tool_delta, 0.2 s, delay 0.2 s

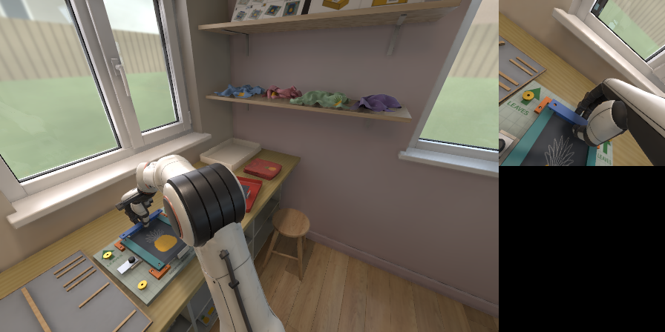R -440 584 575, -1 100 1, -86 -1 51, 19, tips 21 46 176, 33 87 178, 9 87 178, -15 60 80, -31 59 72. Base. Camera 1452, 0 49 87, 100 0 0

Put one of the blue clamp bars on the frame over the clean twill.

R501499503499500500485t502522493i498488496m499489496r500500500l501499500 B500500500
